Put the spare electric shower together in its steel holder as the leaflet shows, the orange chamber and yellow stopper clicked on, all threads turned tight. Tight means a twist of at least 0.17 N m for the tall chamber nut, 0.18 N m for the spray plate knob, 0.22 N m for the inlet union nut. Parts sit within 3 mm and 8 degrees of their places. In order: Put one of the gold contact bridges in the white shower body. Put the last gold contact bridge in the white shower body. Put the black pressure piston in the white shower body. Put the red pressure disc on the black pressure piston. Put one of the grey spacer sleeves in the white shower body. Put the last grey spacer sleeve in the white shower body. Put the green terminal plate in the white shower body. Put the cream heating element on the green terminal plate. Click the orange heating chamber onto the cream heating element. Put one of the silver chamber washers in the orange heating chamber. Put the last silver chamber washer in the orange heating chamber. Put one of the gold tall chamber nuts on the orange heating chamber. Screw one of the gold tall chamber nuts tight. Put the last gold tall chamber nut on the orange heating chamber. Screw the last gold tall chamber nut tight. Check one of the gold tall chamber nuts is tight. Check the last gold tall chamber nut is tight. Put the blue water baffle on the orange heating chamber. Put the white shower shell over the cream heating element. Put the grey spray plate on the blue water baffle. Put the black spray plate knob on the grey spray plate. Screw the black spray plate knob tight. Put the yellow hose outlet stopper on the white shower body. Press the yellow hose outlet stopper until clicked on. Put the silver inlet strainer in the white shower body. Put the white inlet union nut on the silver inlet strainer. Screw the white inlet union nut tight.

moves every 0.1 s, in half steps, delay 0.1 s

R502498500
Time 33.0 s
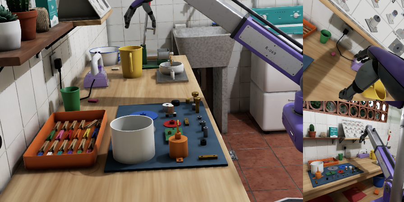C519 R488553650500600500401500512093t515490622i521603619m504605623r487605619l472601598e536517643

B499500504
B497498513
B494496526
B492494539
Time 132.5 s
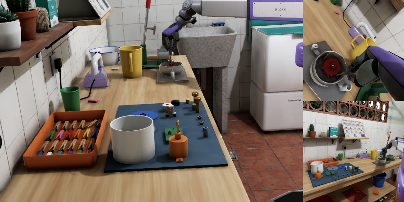C519 R522596733496600508404499472005t514536622i524556621m506556624r492529565l483531558e567546721

hold
R501498494
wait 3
R500498498502500502500
R500500496502500504500
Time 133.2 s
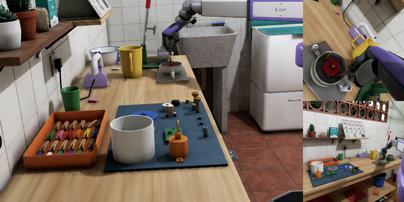C519 R522596732496600508404499472005t514536622i524556621m506556624r492529565l483531558e567546721

R500504496502500504500t502508498i499498499l501500502
R500508496502500504500
R500516498
R502524498502500502500
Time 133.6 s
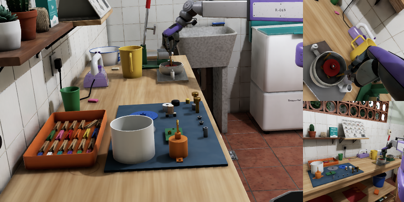C519 R522597732494599510404496472005t515536622i523557621m506556624r492529566l483531558e568548720

R502534498
R500540498
R500542498
R500540498
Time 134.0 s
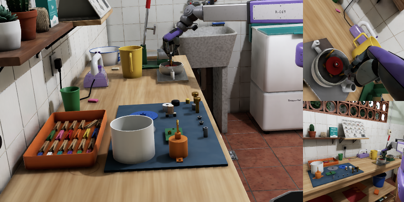C519 R522604732493599510404496472005t515536622i523557621m506556624r492530566l483531558e568555720

R500532498
R500522498
R500512496
hold
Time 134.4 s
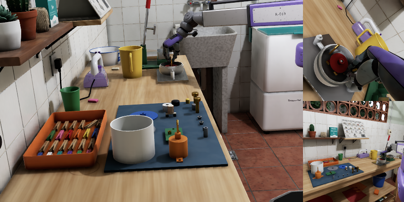C519 R522611732493599510404496472005t515536622i523557621m506556624r492530566l483531558e568559720

R500498498
hold
hold
Rt500503499i500498500m500498499r500500499l500500501
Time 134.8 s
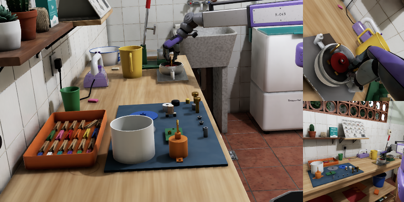C519 R522611732493599510404496472005t515536622i523557621m506556624r492530566l483531558e568559720

Rt500499500i500499500m500499500r500500499l500500499
Ri500501500m500501500r499500500l501500500
Ri500501500r499500500l501500500
Rt500499500i500502500m500501500r500500501
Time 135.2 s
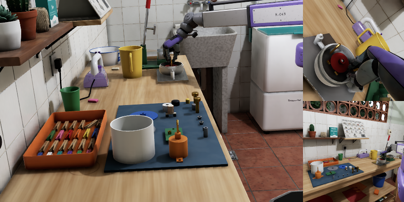C519 R522611732493599510404496472008t515534622i524558622m507557624r492529566l483531558e568559720

Ri500502500m500502500r501500500
Rt500496500i500505500m500504500r500500499
Rr500500501l500500502
Ri500505500m500506499r499500503l499501504
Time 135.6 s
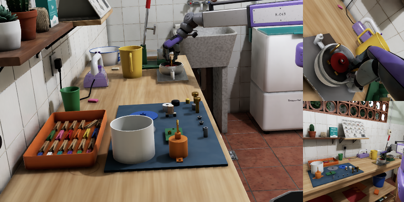C519 R522611732493599510404496472013t515532622i524561622m507560624r493529566l483531558e568559720

Ri500502500l500501505
Rr500500503
Rt500498500i500498500r500501503l500500502
Rl500500502
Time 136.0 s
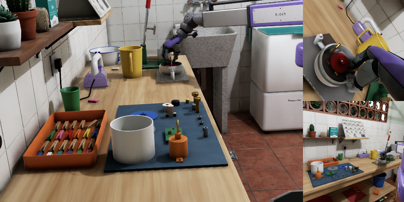C519 R522611732493599510404496472018t515531622i524564622m507565623r492530571l482531563e568559720

Ri500497500
hold
Rl500500501
Rt499498500
R502496498t499495500i500503500m500502500r500500502l500500502
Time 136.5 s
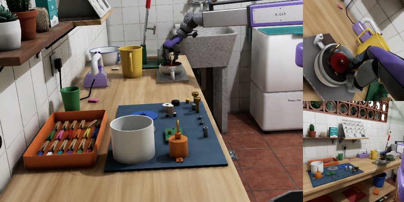C519 R522611732493599510404496472017t515531622i524561622m507565623r492530572l482531564e568559720

R502480498t499494500i500506500m500503500r499500503l500500504
R501460492t499494501i500506501r499501503l500500504
R503442468500496500500r500501503l500501504
R506436440498494498500t500501500
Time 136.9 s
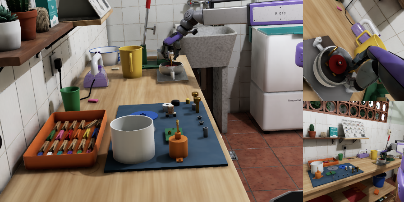C519 R522605730493599510404496471028t514525622i524567623m507568623r491531576l482531568e568554718

R510446411498492498500r500500502l500501502
R512466393498490498500
R511484382496490498500
R513494381496490498500
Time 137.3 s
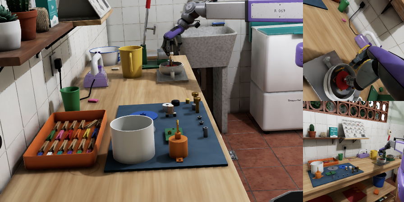C519 R523597714494599509406497466026t515526622i524568623m507568623r491531578l481532570e570548707

R513500379496490498500l501500501
R513502381496488498500
R511504380496488498500
R511504380496488498500
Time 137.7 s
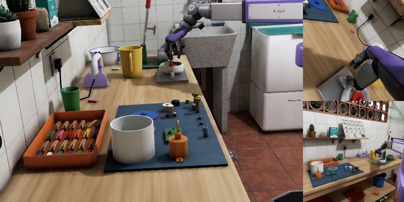C519 R525597690495600507408498460026t515526622i524568623m507568623r491531579l482532571e572547688

R513506381496490498500
R513506381496490496500
R513504381496490496500
R511504382496490498500
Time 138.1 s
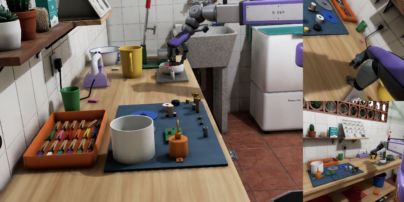C519 R528599663497600505412499453026t515526622i524568623m507568623r491531579l482532571e574548665

R511504382496490498500
R511504382496488498500
R513504381496488498500
R513504383496490498500
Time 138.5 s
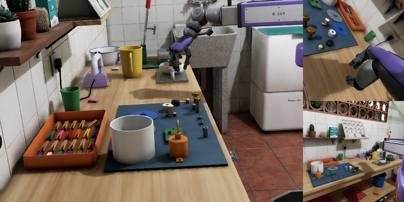C519 R530600640498600503416500446026t515526622i524568623m507568623r491531579l482532571e575549647

R513504383496490498500
R511504382496490498500
R511506380496488498500
R511506382496488498500
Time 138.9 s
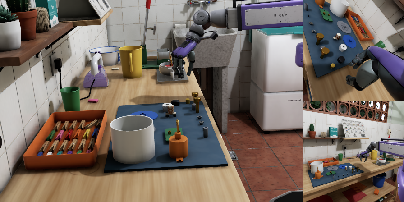C519 R532601616500600501419501441026t515526622i524568623m507568623r491531579l482532571e576549630

R513504385496490498500
R513504383494490497500
R513504381494490497500
R511506382496490498500
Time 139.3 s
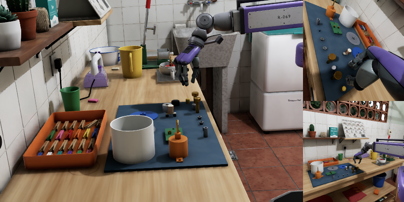C519 R534602593502600499424501435026t515526622i524568623m507568623r491531579l482532571e577550613

R511506382496488500500
R511506382496488500500
R511504382496490498500
R511504382496490498500
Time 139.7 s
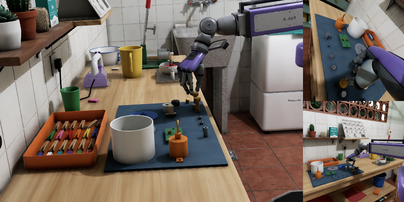C519 R535603572503600499428501430026t515526622i524568623m507568623r491531579l482532571e576551600

R511504384494490497500
R511506384494490497500
R511510384496490498500
R511514384496490498500
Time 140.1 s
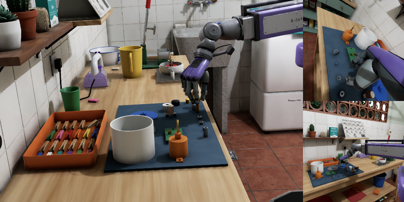C519 R538605546505600497434501425026t515526622i524568623m507568623r491531579l482532571e574553579

R510522392496490498500
R508528408496492500500
R505534436496494500500
R502530466
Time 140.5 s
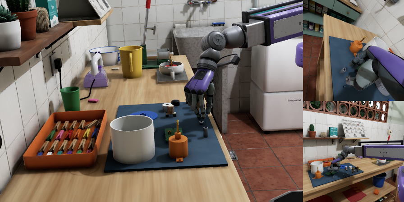C519 R539610528506600496438501421026t515527622i524568623m507568623r491531579l482532571e573557564

R501520488498498500500
hold
hold
hold
hold
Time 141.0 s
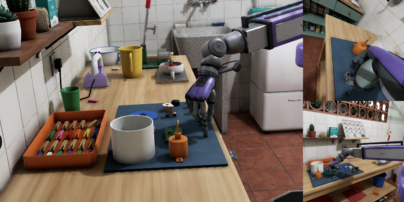C519 R539613526507600495439500421026t515527622i524568623m507568623r491531579l482532571e573560563

hold
R500498504
R501498506
hold
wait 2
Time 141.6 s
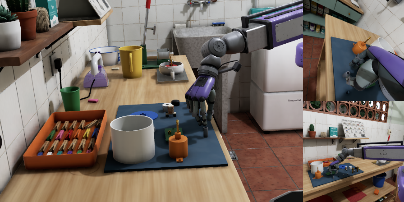C519 R539613526506600495439500421026t515527622i524568623m507568623r491531579l482532571e573560563

R500506502
R500512502
R500516502
R500516502
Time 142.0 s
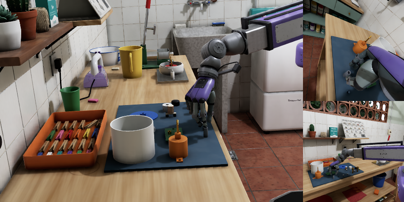C519 R539615526506600495439500421026t515527622i524568623m507568623r491531579l482532571e573561563

R500516502
R500514502
R500514502
R502514502
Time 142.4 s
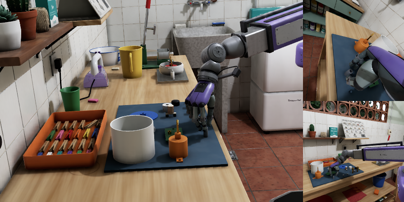C519 R539619527507600495439500421026t515527622i524568623m507568623r491531579l482532571e572564564

hold
R502502500
hold
Rt500503500i500496500m500496500
R500498502t500505500i500494500m500495500
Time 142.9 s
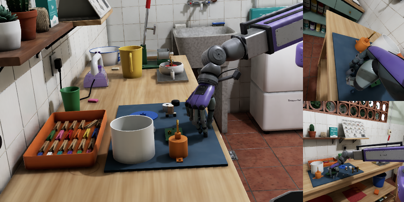C519 R539620526506600495439500421026t515527622i524568623m507568623r491531579l482532571e572565563

Ri500494499m500495500
Rt500504500i500494499m500495500
Rt500504500m500495500
Rt500504500i500498500m500495500
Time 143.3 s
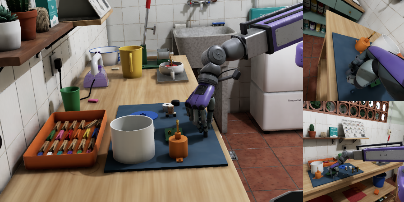C519 R539620527506600495439500421013t515532622i524560622m507561623r491531579l482532571e572565563

Rt500504500i500498499m500495500
Rt500504500i500495499m500495500
Rt500499500i500499500m499500500
Rt500503499i500505501m500498499r500500499
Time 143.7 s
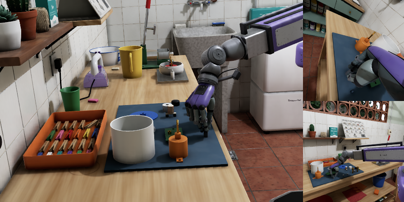C519 R539620527506600495439500421007t515534622i524557622m507557624r491531579l482532571e572565563

Rt501508497i499504501m500496498r500499497l501500498
Rt501512496i499500500m500494497r500499496l501499496
Rt500508497r500499496l502499496
Rt499504499i500498500m499495498r500499496l502499496
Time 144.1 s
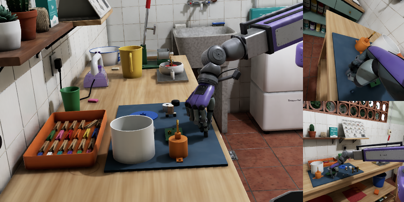C519 R539620527506600495439500421006t516538621i523561623m507556623r492531576l482531568e572565563

Rt499505499r500499496l501499496
Rt499506498m500495498r500499496
Ri500498499m500494498r500499496l501500497
R500496502t500508497r500499496
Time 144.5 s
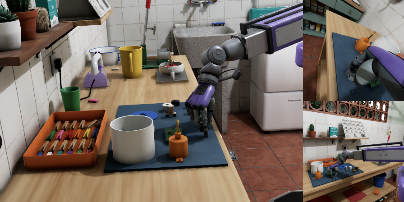C519 R539620527506600495439500421006t516537622i524560622m506556623r492529572l483530563e572565563

R500480502r500499496l501500498
R501462506i499498500r500499496l500500498
R497446530500506500500r500500496
R492442559500510500500m499493497l500501498
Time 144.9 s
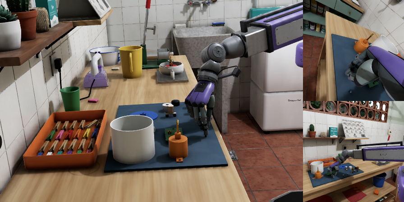C519 R539615527506600495439500421005t516538621i524560622m506556623r492528568l483530560e573560565

R486450589498516500500t499508497i500497499r500500497
R482462607498518500500t499509497r500500497l501501499
R481476617500520500500i499497499m500493497r500500497
R481482619502520502500
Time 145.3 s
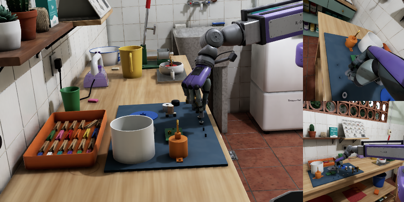C519 R536606545506600493431499428005t516538621i524560622m506555623r492528565l483531557e574554580

R481488619502522502500
R481490619500522500500
R479492622500522500500
R481492621502520500500
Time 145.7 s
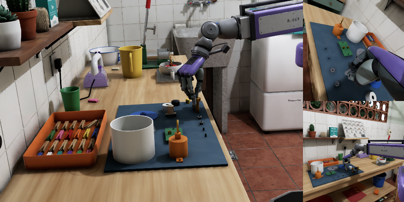C519 R533604568504600492421498439005t516537622i523560622m506555623r492528565l483531557e575552597

R481492621502522502500
R481490621502522502500
R483490619502522500500
R483490621502522500500
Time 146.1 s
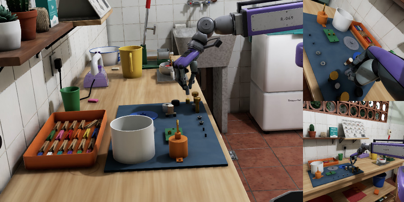C519 R529602592502600491413498451005t516537622i523560622m506555623r492528565l483531557e576551614

R485492621500522500500
R485492621500520502500
R487492621502522502500
R487490621502522500500t498509497r500500498
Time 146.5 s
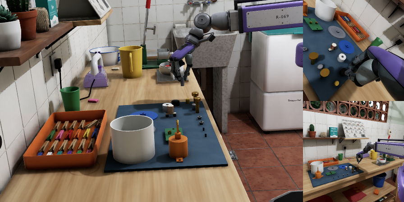C519 R527600615500600490407497464005t516537622i523560622m506555623r492528565l483531557e576550630

R489490622502522500500
R489492622502522500500
R491492622502522502500
R491490620502522502500
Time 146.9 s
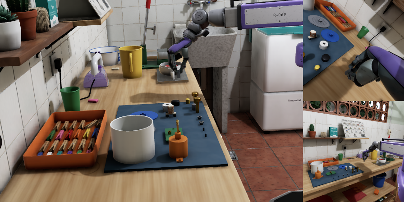C519 R525599639499600491402497478005t515537622i523560622m506555623r492528564l483531557e575549646

R493490622500522500500
R493490622500522500500
R495492620502522500500
R495490620502522502500
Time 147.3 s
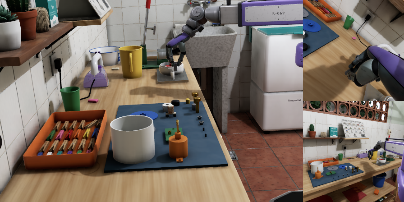C519 R524597663497599490400496493005t515537622i523560622m506555623r492528564l483531557e575547664

R495490618502522502500
R495492620502522500500
R497492620502522500500
R495494616500522500500
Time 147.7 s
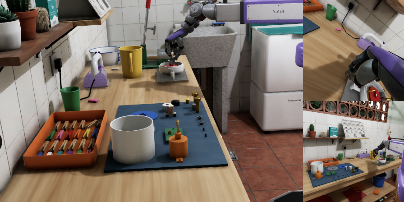C519 R523595687495599491400496507005t515537622i523560622m506555623r492528564l483531557e574546680

R496494612500520502500
R495498600502518502500
R498502576502514500500
R499506548502510500500
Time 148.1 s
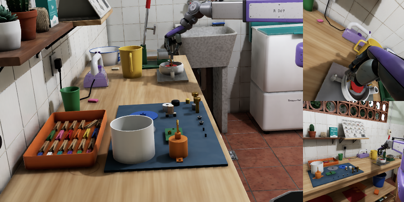C519 R523595706493599491402495519005t515537622i523560622m506555623r492528564l483531557e573546693

R499506524
hold
hold
hold
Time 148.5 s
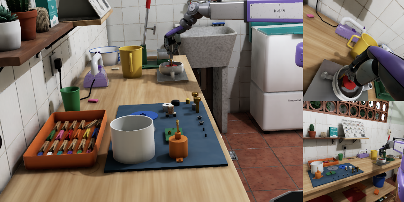C519 R523596713493599492403495523005t515537622i523560622m506555623r492528564l483531557e573547697

hold
hold
R501498494
hold
Rt497509497i500498500m499492496
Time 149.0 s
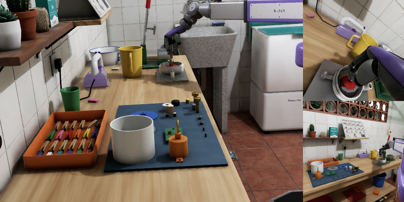C519 R523596712493599492403495523005t515537622i523560622m506555623r492528564l483531557e573547697

hold
hold
hold
R500500498502500500500
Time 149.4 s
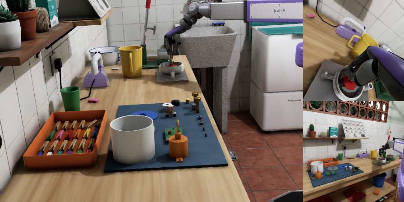C519 R523596712493599492403495523005t514537622i523559622m506555623r492528564l483531557e573547697

R500500496506500501500
R500502496508500499500
R500502496508500499500
R500510498
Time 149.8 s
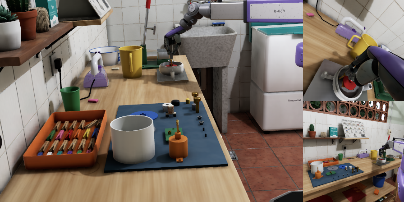C519 R522596712493600495403494523005t514537622i523559622m506555623r492528564l483531557e573547695

R502520498
R502532498t500509496
R500542498
R500546500
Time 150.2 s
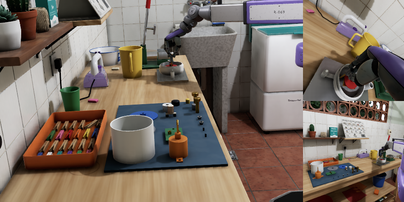C519 R523601712493600497403494523005t514537622i523559622m506555623r492528564l483531557e573552694

R500548500
R500536498
R500526498
R500512498
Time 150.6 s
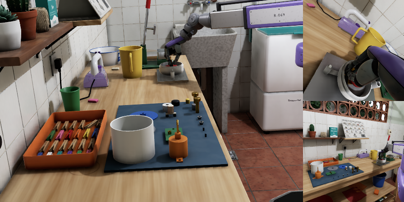C519 R522609712493600497403494523005t514537621i523559622m506555623r492528564l483531557e573558694

hold
R502500498
hold
hold
Rt499504499i500499500m500496498r500500499
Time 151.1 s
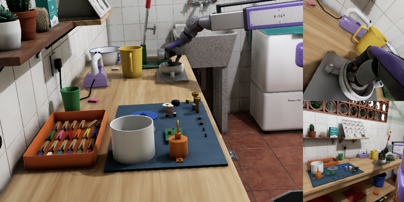C519 R523611712493600497403494523005t514537621i523559622m506555623r492528564l483531557e573560694

Rt500500501i499500500m500501500r500500499l501500500
Rt500499500i500501500r499500500l499500500
Rr499500500l500500501
Rt500500499i500502500m500500499r500500499l500500501
